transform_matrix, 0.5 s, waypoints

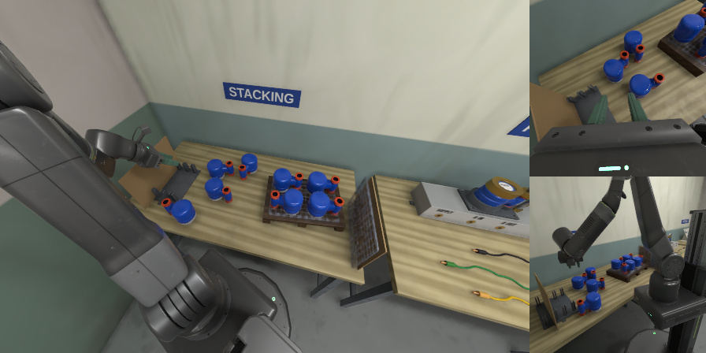R 482 -249 258, -4 -65 -76, -100 8 -2, 36. Base. Head -53 49. Camera -122 -63 751, 39 -52 -76, -80 -60 0
matrix: -0.071 -0.997 -0.040 0.482 -0.759 0.080 -0.646 -0.249 0.647 -0.015 -0.762 0.258; gripper: 0.036
base: 0.000 0.000 0.000
head: -0.925 0.856

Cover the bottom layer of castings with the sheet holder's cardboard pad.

matrix: 0.271 -0.926 0.263 0.641 -0.677 -0.378 -0.631 -0.164 0.684 -0.007 -0.730 0.255
